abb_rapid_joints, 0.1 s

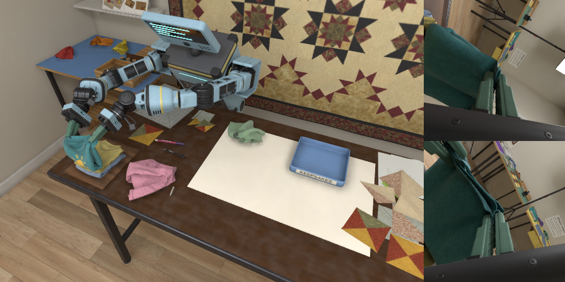R joints 113 28 -61 64 -115 35 -63, 822 -160 185, 85 45 -27, 39 -19 90, 5. L joints 132 -5 -95 49 -139 51 173, 796 -60 185, 93 -12 -35, 37 21 90, 6. Torso joints 349. Base. Camera 1250 739 900, -64 -37 -68, -50 87 -1
T_ROB_R: MoveAbsJ [112.6,27.7,-60.7,64.5,-115.3,34.9,-62.9], vmax, fine, tool0;
T_ROB_R: g_MoveTo 5.3;
T_ROB_L: MoveAbsJ [131.8,-4.5,-95.0,49.4,-138.6,50.7,173.3], vmax, fine, tool0;
T_ROB_L: g_MoveTo 5.7;
Set_torso [348.9];
Set_base [0.0,0.0,0.0];

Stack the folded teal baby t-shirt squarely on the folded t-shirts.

T_ROB_R: MoveAbsJ [111.2,28.0,-60.8,65.0,-116.0,33.6,-62.7], vmax, fine, tool0;
T_ROB_R: g_MoveTo 6.8;
T_ROB_L: MoveAbsJ [129.3,-4.1,-92.6,50.4,-142.5,51.5,173.7], vmax, fine, tool0;
T_ROB_L: g_MoveTo 7.0;
Set_base [0.0,-0.2,0.0];
